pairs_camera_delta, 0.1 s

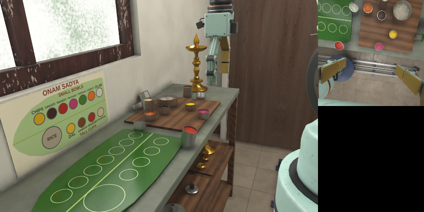R 230 -105 988, 6 94 34, 45 -33 83, 176. Base. Camera 456, -5 -94 -34

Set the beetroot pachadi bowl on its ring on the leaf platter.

position x=+1 y=+20 z=+7 | base forward=+0 left=+0 turn_left=+0.0
